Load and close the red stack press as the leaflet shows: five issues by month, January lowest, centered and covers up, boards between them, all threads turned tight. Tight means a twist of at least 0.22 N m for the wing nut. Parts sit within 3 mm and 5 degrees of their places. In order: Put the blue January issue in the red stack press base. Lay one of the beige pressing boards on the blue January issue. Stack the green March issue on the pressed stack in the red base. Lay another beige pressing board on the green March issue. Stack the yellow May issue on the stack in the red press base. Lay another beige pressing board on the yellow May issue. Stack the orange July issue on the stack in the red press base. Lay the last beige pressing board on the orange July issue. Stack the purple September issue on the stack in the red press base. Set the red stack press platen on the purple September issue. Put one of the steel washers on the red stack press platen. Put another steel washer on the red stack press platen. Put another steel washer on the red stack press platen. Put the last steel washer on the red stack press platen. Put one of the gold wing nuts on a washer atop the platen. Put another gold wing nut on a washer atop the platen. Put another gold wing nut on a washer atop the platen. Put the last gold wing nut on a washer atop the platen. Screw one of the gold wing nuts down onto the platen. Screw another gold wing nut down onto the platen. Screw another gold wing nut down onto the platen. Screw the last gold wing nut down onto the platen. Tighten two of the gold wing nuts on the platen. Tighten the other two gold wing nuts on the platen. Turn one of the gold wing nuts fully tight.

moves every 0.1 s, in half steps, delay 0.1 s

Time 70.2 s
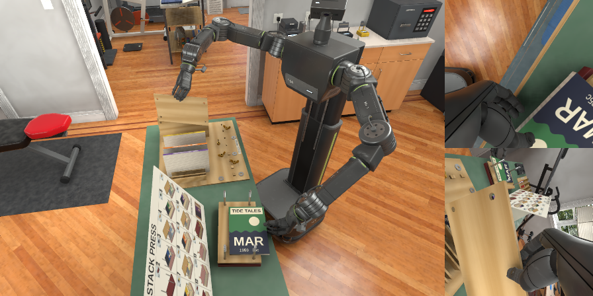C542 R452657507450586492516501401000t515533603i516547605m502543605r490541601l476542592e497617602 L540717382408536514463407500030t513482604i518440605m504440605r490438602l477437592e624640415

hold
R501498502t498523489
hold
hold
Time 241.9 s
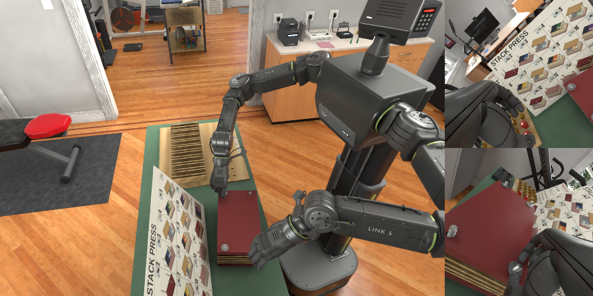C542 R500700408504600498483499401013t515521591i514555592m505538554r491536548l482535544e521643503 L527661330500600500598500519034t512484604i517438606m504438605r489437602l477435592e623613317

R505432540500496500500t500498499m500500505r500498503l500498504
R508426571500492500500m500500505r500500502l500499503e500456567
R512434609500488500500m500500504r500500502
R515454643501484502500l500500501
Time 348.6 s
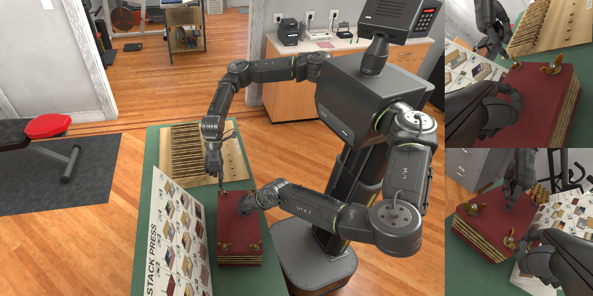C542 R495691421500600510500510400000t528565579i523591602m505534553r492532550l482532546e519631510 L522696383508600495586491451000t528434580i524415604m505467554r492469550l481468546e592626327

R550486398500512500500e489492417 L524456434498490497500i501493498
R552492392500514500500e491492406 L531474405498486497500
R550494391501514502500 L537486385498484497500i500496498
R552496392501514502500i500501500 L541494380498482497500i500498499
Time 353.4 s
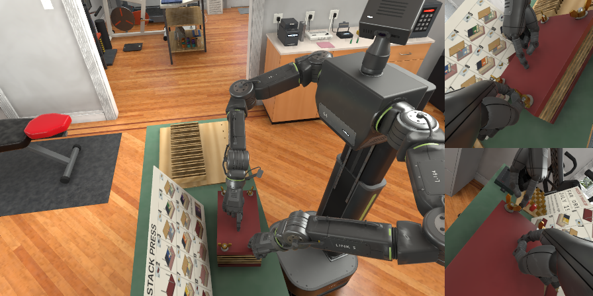C542 R511699384501600507484507402000t528565579i524592602m505534553r492532550l482532546e520636476 L531695348513599495593486467000t528434580i520409603m505467554r492469550l481468546e612621319

Ri500498500 L506500501i503498499
L498500489i504498499
L496498486i505498499
Ri500497501 Li503499499
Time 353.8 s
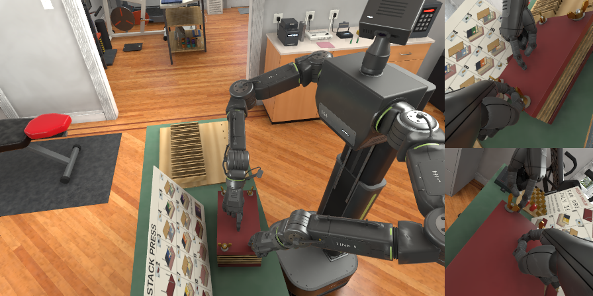C542 R511699384501600507484507402000t528565579i524592601m505534553r492532550l482532546e520636476 L532695348513599495593486467000t528434580i523407602m505467554r492469550l481468546e613621319

R502512503 Li501501500
L500500500
Ri499496502
Li499501500
hold
Ri500497502 L501500502
L501500509
L503502519
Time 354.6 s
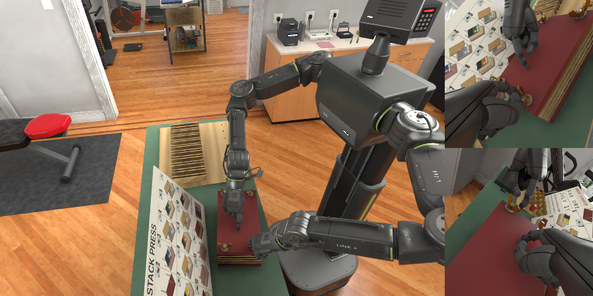C542 R511699384501600507484507402000t528565579i524592602m505534553r492532550l482532546e520636476 L532695348513599495593486467000t528434580i524408602m505467554r492469550l481468546e613621319

L510502527
Ri500496501 L520502530
L536500522
L548500507i503500501
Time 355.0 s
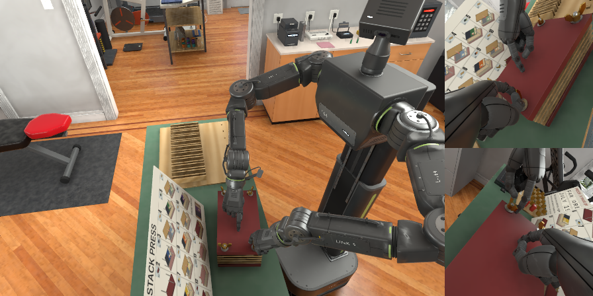C542 R511699384501600507484507402000t528565579i524592603m505534553r492532550l482532546e520636476 L533695351513599495593486467000t528434580i522408601m505467554r492469550l481468546e613622319

Ri500497501 L547500484i503502501
L538500463i503503501
L515502450i501504502
L491502446i500504502
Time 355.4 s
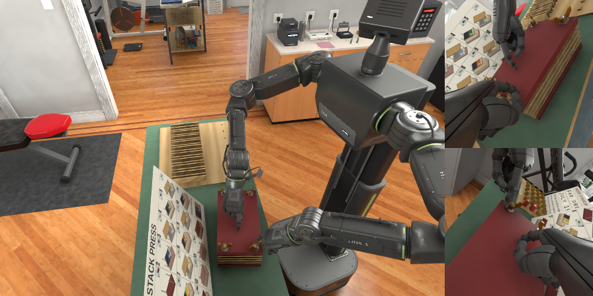C542 R511699384501600507484507402000t528565579i524593602m505534553r492532550l482532546e520637476 L540695350512599495593487467000t528434580i526405601m505467554r492469550l481468546e621622317

Ri499496501 L465502458i498505502
L450502475i498503502e456498505
L446500502i498502501e443498508
L450500526i498501500e446496509
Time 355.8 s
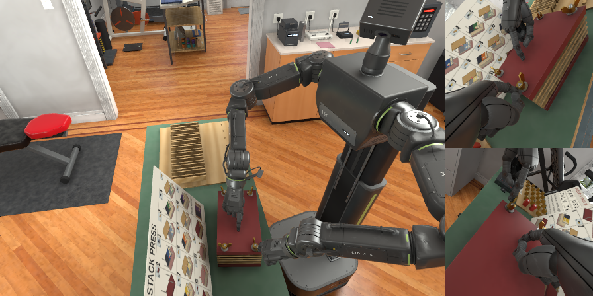C542 R511699384501600507484507402000t528565579i524593602m505534553r492532550l482532546e520637476 L537695343513599496593486466000t528434580i527411603m505467554r492469550l481468546e619622318

Ri500496502 L470498546i498498499
L491500556i498494498
L518500553i498492497
Ri500497501 L539500541i500494497
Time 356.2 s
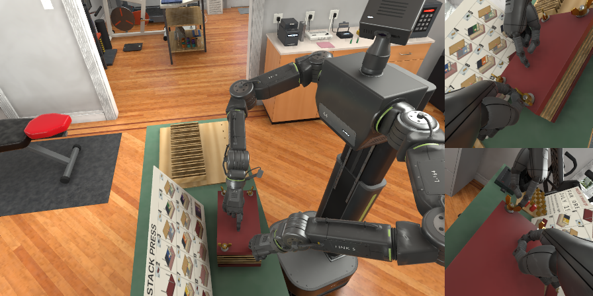C542 R511699383501600507484507402000t528565579i524592602m505534553r492532550l482532546e520637476 L531695348513599495593486467000t528434580i523413604m505467554r492469550l481468546e612621319

L554500517
L557500492i501499499
L543500467i502500500
L526502452i502500500
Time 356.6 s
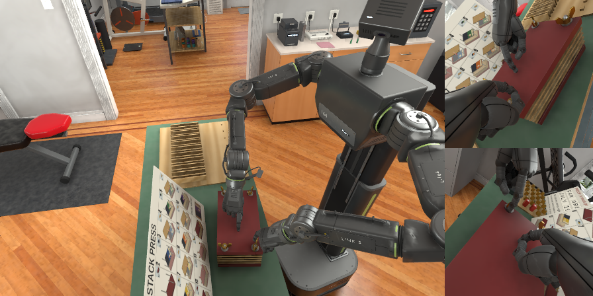C542 R511699384501600507484507402000t528565579i524593602m505534553r492532550l482532546e520637476 L538695352513599495594487467000t528434580i522404600m505467554r492469550l481468546e617621318

L498502446i502502501
L474500453
L453500468i498504502
Ri500495502 L443500489i497504502
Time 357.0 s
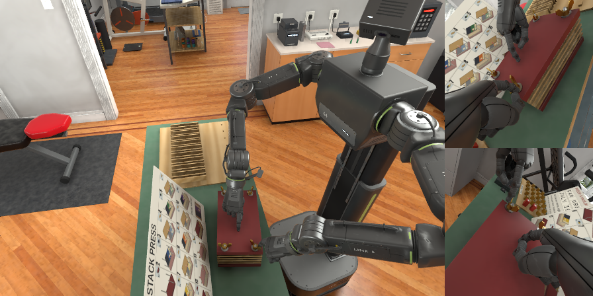C542 R511699384501600507484507402000t528565579i524593602m505534553r492532550l482532546e520637476 L540695344513599495593486466000t528434580i529403599m505467554r492469550l481468546e621621317

L446500516i497503502e442496509
L460500541i497502501
L485500553i497500500
L510500556i498498500
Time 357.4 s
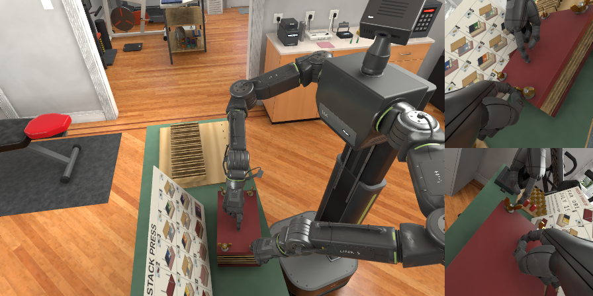C542 R511699383501600507484507402000t528565579i524592602m505534553r492532550l482532546e520636476 L531696345513599496593486467000t528434580i524413604m505467554r492469550l481468546e613621319

L534500545
L551500527i501497499
L554500498
L550500474i502499499
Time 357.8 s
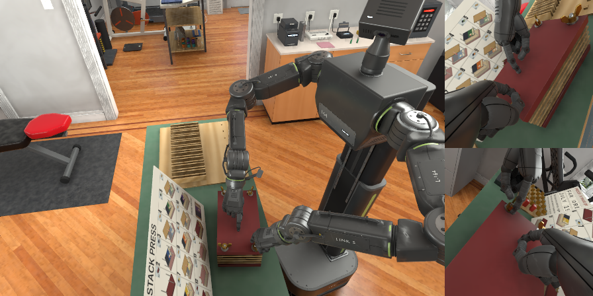C542 R511699384501600507484507402000t528565579i524592602m505534553r492532550l482532546e520636476 L535696353513599495594487467000t528434580i521408603m505467554r492469550l481468546e614621318

L530502454
L508502447i502502501
L481502448
L460500461i499504502
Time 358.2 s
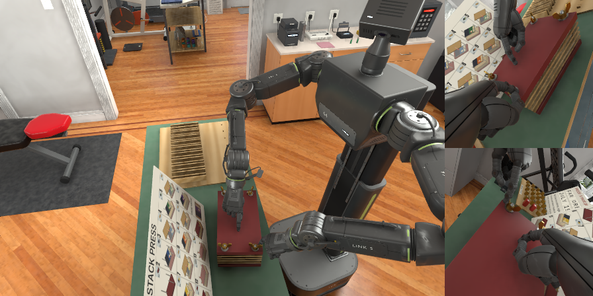C542 R511699384501600507484507402000t528565579i524593602m505534553r492532550l482532546e520637476 L541696347513599495593487467000t528434580i525404600m505467554r492469550l481468546e621621317

L447500485i498504502
L444500510
L456500536i498500500e451494508
L473500551i498497499
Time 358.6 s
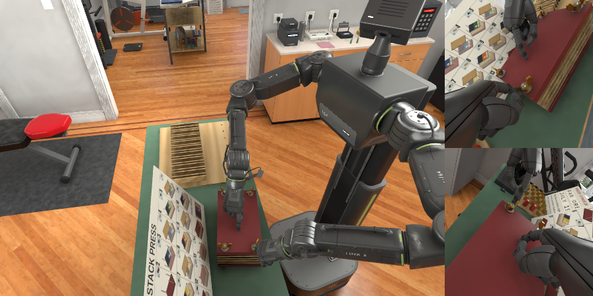C542 R511699384501600507484507402000t528565579i524592602m505534553r492532550l482532546e520637476 L534696343513599496593486466000t528434580i526412604m505467554r492469550l481468546e615621318

L500500555i499494498
L524498551i500493497
L541498533
L546500515
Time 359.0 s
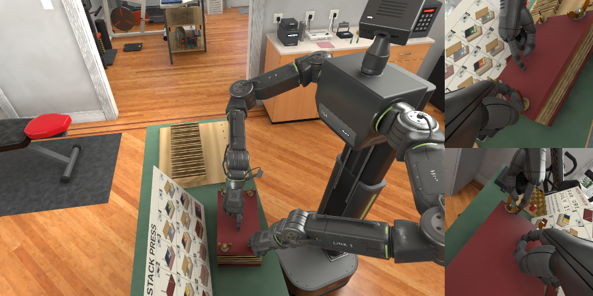C542 R511699383501600507484507402000t528565579i524592602m505534553r492532550l482532546e520637476 L532696351513599495593486467000t528434580i521409603m505467554r492469550l481468546e612621319

L541500497i502500500
L532500486i502501500
L520500480i502502501
L511500481i503503501
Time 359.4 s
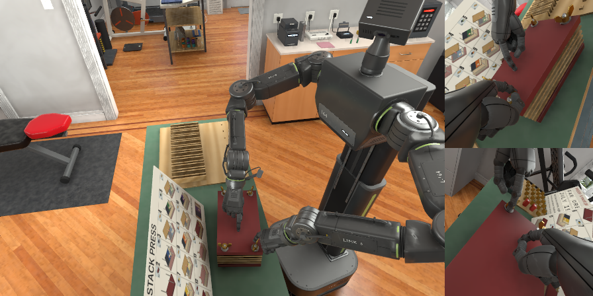C542 R511699384501600507484507402000t528565579i525592602m505534553r492532550l482532546e520637476 L538696352513599495593487467000t528434580i523402599m505467554r492469550l481468546e617621318

L506498487i502505503
L501492494i500507503
L497474499i498508504
L489460502i497509504
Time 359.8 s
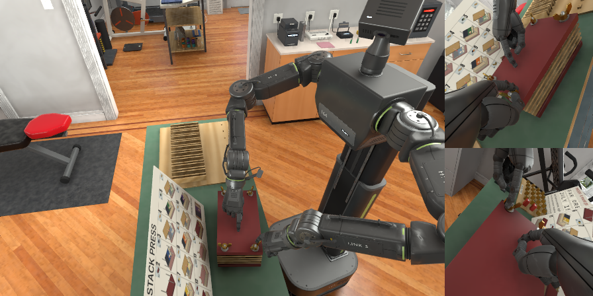C542 R511699384501600507484508402000t528565579i525593602m505534553r492532550l482532546e520637476 L539696350513599495593486467000t528434580i527400598m505467554r492469550l481468546e619621317

L464458500i497508503
L437466498501500502500i497509503
Ri499495501 L407478496502500503500i499502501e423490514
L391486497501500504500i500498500
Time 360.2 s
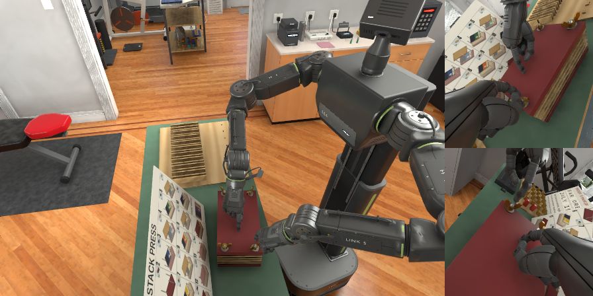C542 R511699384501600508484508402000t528565579i524593602m505534553r492532550l482532546e520637476 L534689349513599495593486467000t528434580i525410602m505467554r492469550l481468546e616619318

Ri500495501 L386492498501500504500
Ri500494502 L394496498501500504500i500498499
L428498499
L464498500
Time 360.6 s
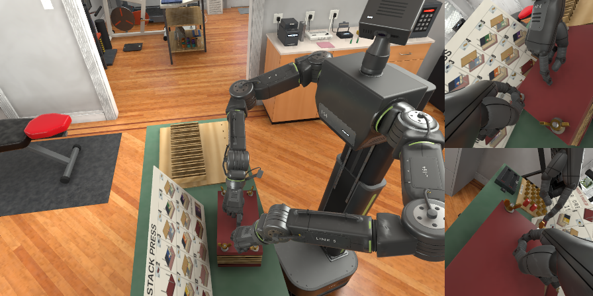C542 R511699383501600507484508402000t528565579i524592601m505534553r492532550l482532546e520637476 L516688349511599497593488466000t528434580i524408602m505467554r492469550l481468546e600619322

hold
hold
L500500500
Ri499493503
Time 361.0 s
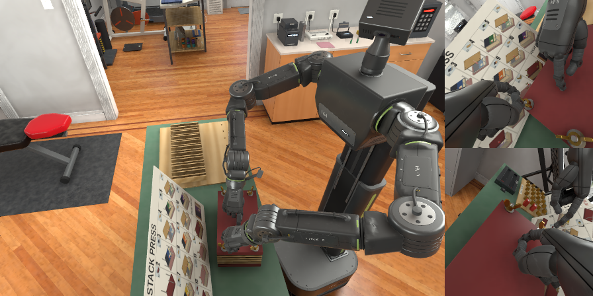C542 R511699383501600507484508402000t528565579i524592601m505534553r492532550l482532546e520637476 L511688349510599497594489466000t528434580i524408602m505467554r492469550l481468546e597620324

L496504501
L488508500
Ri499494502 L486510500
hold
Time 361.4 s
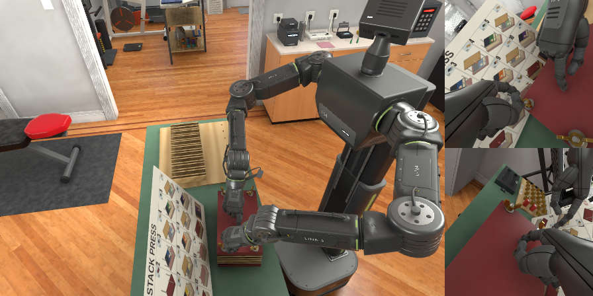C542 R511699384501600507484508402000t528565579i524592602m505534553r492532550l482532546e520636476 L510688349510599497594489466000t528434580i524408602m505467554r492469550l481468546e596620324

L494502502
hold
hold
hold
Ri500494502 L502502492
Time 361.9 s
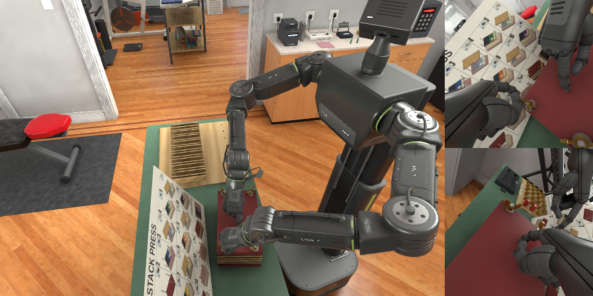C542 R511699383501600507484508402000t528565579i524592602m505534553r492532550l482532546e520637476 L509689349510599497594489466000t528434580i524408602m505467554r492469550l481468546e595621325

L502506482
L504516473
L504526476
L503530483
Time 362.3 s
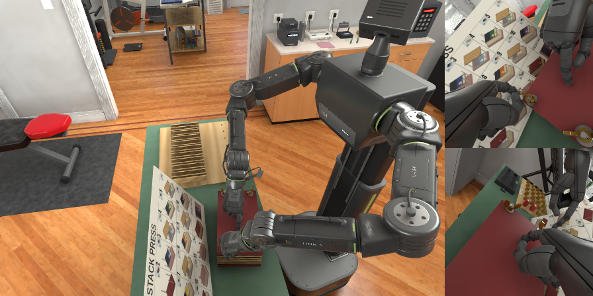C542 R511699384501600507484507402000t528565579i524592602m505534553r492532550l482532546e520637476 L509691345510599497594489466000t528434580i524408602m505467554r492469550l481468546e595622325

Ri500495502 L500526493
L496518505
L489508512
L485502521e480496510
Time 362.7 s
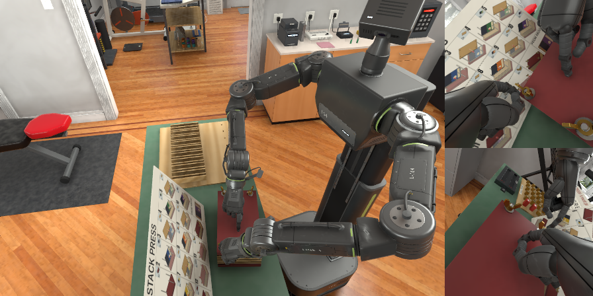C542 R511699384501600507484508402000t528565579i524592602m505534553r492532550l482532546e520636476 L509695344510599497594489466000t528434580i524408602m505467554r492469550l481468546e595624325

L488500529e482494509
L499500539e487490506
L515500545
L533500536
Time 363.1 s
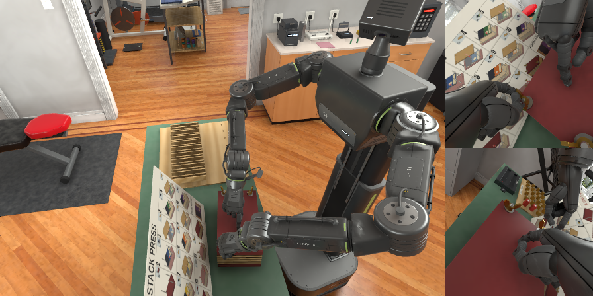C542 R511699383501600507484507402000t528565579i524592602m505534553r492532550l482532546e520637476 L507695349510599497594489467000t528434580i523409602m505467554r492469550l481468546e592623326

L546500520i502499500
Ri499495502 L550500496
L545500478i502501501
L528502465i502503501
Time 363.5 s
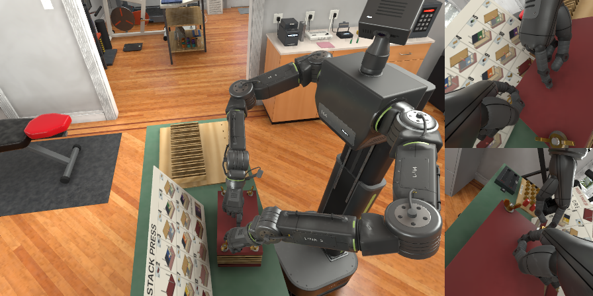C542 R511699384501600507484507402000t528565579i524593602m505534553r492532550l482532546e520636476 L514695352510599496594490467000t528434580i524405601m505467554r492469550l481468546e597622324

Ri499495501 L510502460
Ri499496501 L495502463500500500500i500504502
Ri500495501 L486500471i498505502
Ri499494502 L484500482i498505502
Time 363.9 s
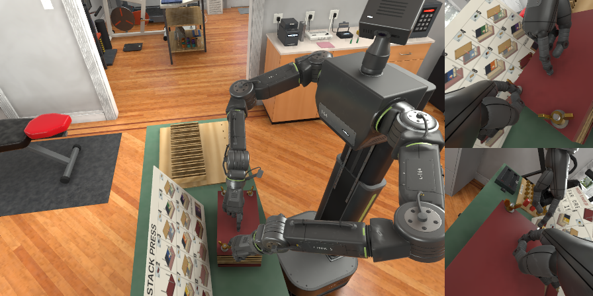C542 R511699384501600508484508402000t528565579i524593602m505534553r492532550l482532546e520637476 L516695346510599497594490466000t528434580i528406601m505467554r492469550l481468546e601622322

L483500489i498503501
L496500501i498501501
L507500510i497500500
Ri500494502 L510500512i497499500
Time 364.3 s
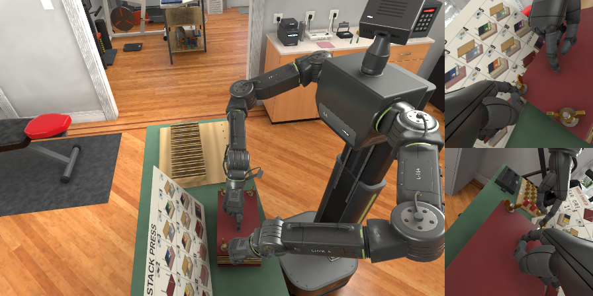C542 R511699384501600508484508402000t528565579i524593602m505534553r492532550l482532546e520637476 L514695344510599497594490466000t528434580i527410603m505467554r492469550l481468546e599623323

Li497498499
Ri500494502 Li499497499
hold
hold
L497500495
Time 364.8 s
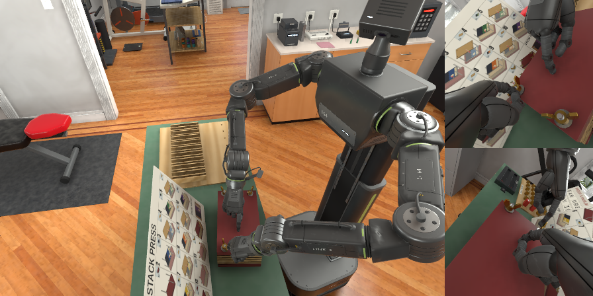C542 R511699383501600507484508402000t528565579i524592602m505534553r492532550l482532546e520636476 L515695345510599496594490467000t528434580i524408602m505467554r492469550l481468546e600623323

L490500488
L480500484
L470500484
Ri500494503 L459502496499500498500e460502519
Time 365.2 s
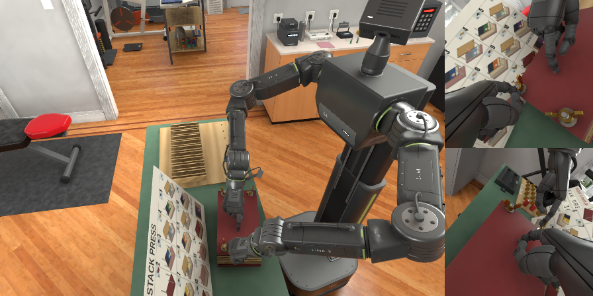C542 R511699384501600508484508402000t528565579i524592602m505534553r492532550l482532546e520637476 L514695344510599497594490466000t528434580i526409603m505467554r492469550l481468546e599623323

L453500516i498497499e453500523
L465500537e457494521
Ri500495502 L483500551i499496498e471492514
L511500553i500496498e494494502
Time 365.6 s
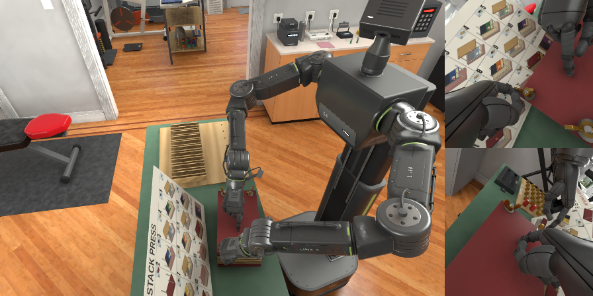C542 R511699383501600507484508402000t528565579i524592603m505534553r492532550l482532546e520636476 L507695345511599496593489466000t528434580i523411603m505467554r492469550l481468546e592623326

Ri499496501 L532500546i501496498e518492491
L550500525e534492483
Ri499496501 L556500502e543492479
L549500476i502499500e540496481
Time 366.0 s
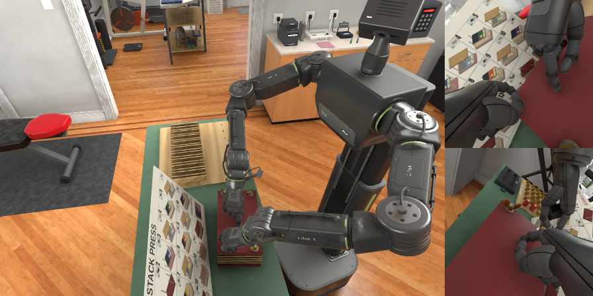C542 R511699384501600507484507402000t528565579i524592602m505534553r492532550l482532546e520636476 L511695353510599496594489467000t528434580i522405600m505467554r492469550l481468546e594622325

L534500457502500499500i502502501
L508500447i502504502
L484502446i501506503
L462502463i499506503
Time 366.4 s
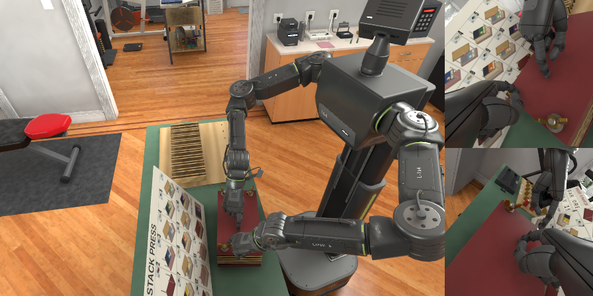C542 R511699384501600507484508402000t528565579i524593602m505534553r492532550l482532546e520637476 L517695347510599496594489466000t528434580i526402599m505467554r492469550l481468546e600621322

L447502482i498504502
Ri500494501 L446500509i497501501
L454500532i498499500
L475500550i497499500
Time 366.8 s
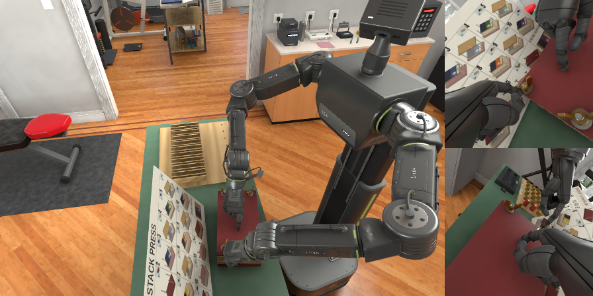C542 R511699384501600508484508402000t528565579i524592602m505534553r492532550l482532546e520637476 L510696343511599497593489466000t528434580i526412604m505467554r492469550l481468546e595623325

Ri500494502 L499500558i498495498e486486507
Ri500493502 L527498552i499494497
L546498537
L554500510
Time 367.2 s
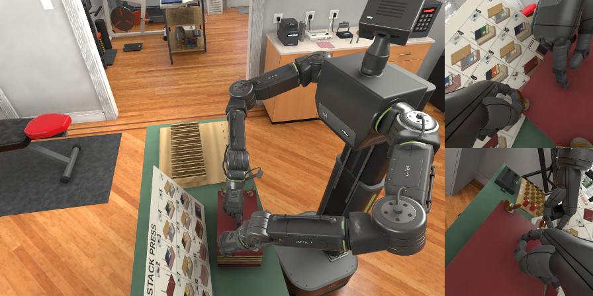C542 R511699383501600507484508402000t528565579i524592601m505534553r492532550l482532546e520636476 L508696351510599497594489467000t528434580i522409603m505467554r492469550l481468546e592622327

Ri499493502 L552500485i501500500
Ri499494502 L538500463i502500500
L519500449i502503501
L492500448i501504502
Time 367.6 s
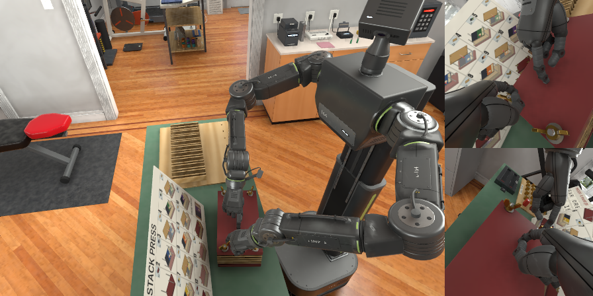C542 R511699383501600508484508402000t528565579i524592601m505534553r492532550l482532546e520636476 L516696350510599496594489467000t528434580i523403600m505467554r492469550l481468546e599621323

Ri499494503 L469500456i499506503
L451502477
L444502498i498502501
L450500526i498499500e451502524
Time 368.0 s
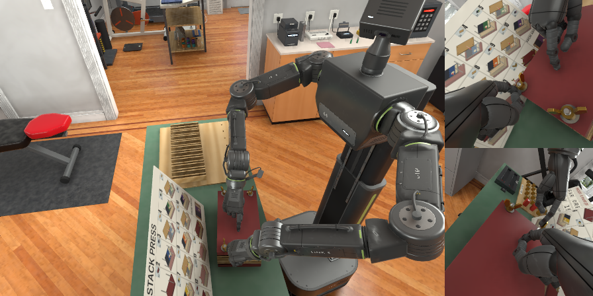C542 R511699384501600508484508402000t528565579i524593602m505534553r492532550l482532546e520636476 L513696343511599497593489466000t528434580i526410603m505467554r492469550l481468546e597623324

L466500546i498498499e463496520
L491500556i498497499e480488510
Ri500495502 L517500556i499497499e496486501
L540498539i501496498
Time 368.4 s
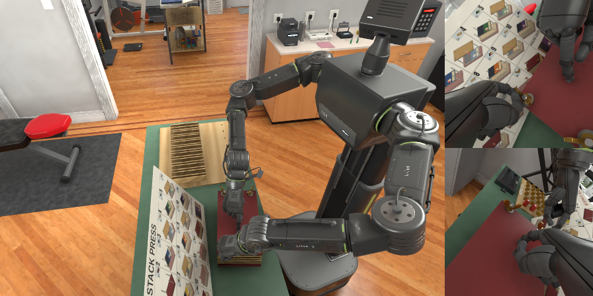C542 R511699383501600507484507402000t528565579i524592602m505534553r492532550l482532546e520637476 L507696348511599497594489467000t528434580i522411603m505467554r492469550l481468546e591623327

L555500519i502496498
L554500491i502497499
L547500469
L523500451i502500500
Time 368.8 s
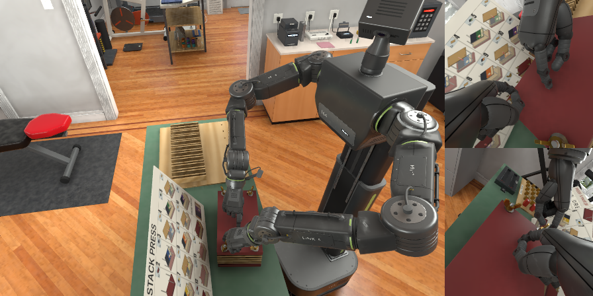C542 R511699384501600507484507402000t528565579i525593602m505534553r492532550l482532546e520636476 L514696352510599496594489467000t528434580i523404600m505467554r492469550l481468546e596620324

L501502447i501503501
L477502453
L457500466
L451500487i498503502
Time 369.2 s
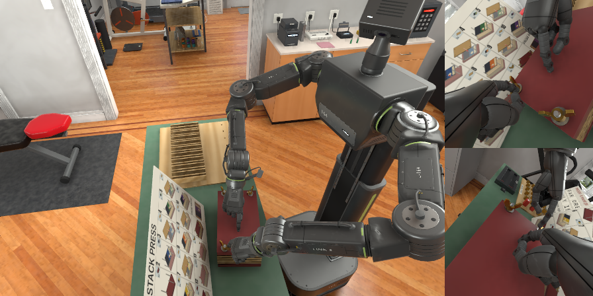C542 R511699384501600508484508402000t528565579i524593602m505534553r492532550l482532546e520637476 L516696345510599497593489466000t528434580i528404600m505467554r492469550l481468546e599621323

Ri500494502 L452502507i495502502e455502522
L466500525
L479498530i497499500
L493498529i499496498
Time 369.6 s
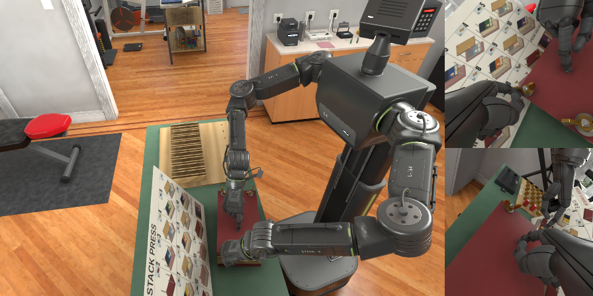C542 R511699383501600507484508402000t528565579i524592602m505534553r492532550l482532546e520636476 L508697344511599497593489466000t528434580i524413604m505467554r492469550l481468546e593622326

L501498523i500494498
Ri500495501 Li501493497
L501494509i502493497
R502504506 L499480503i502493497
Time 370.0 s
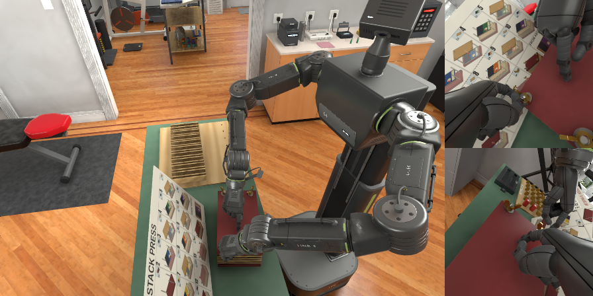C542 R511699383501600507484507402000t528565579i524592602m505534553r492532550l482532546e520636476 L508696347511599497594489467000t528434580i520412604m505467554r492469550l481468546e592622327

R502494506 L498464501
R503472508 L499458503i503495498
R504452509e492468498 L502460503i503497499
R505444508i500501500 L505474504i503500500
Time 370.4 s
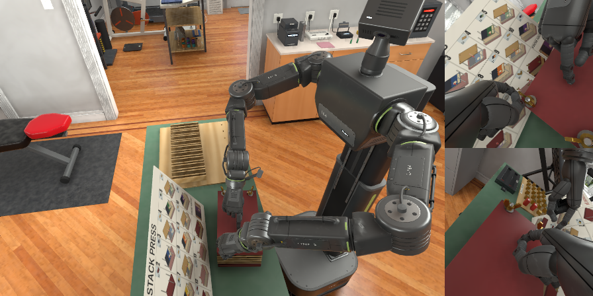C542 R511698384501600509484509402000t528565579i524589603m505534553r492532550l482532546e519636476 L507692347510599497594489467000t528434580i522406601m505467554r492469550l481468546e593620326

R504452507i500504499 Li501502501
R502468503i500504499 Li500503501
Ri500503499
hold
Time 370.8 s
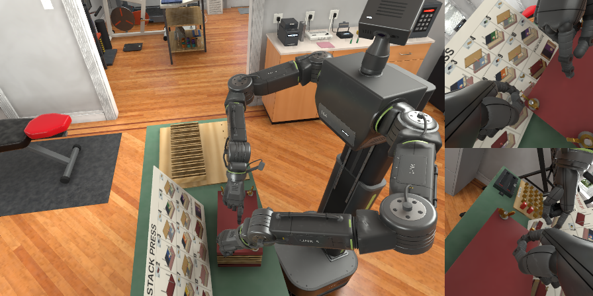C542 R512690384501599510484510402000t528565579i524591602m505534553r492532550l482532546e518630477 L507689347510599497594489466000t528434580i524406601m505467554r492469550l481468546e593618325

hold
hold
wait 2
R503500505 L501498504
R502498506 L502498506
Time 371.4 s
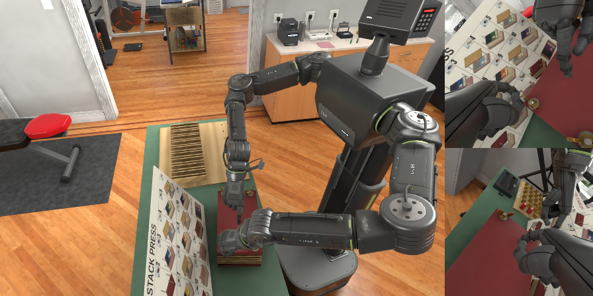C542 R512689384501599510484511402000t528565579i524592602m505534553r492532550l482532546e518630477 L507689347510599497594489466000t528434580i524408602m505467554r492469550l481468546e593619325

R502498506
hold
hold
hold
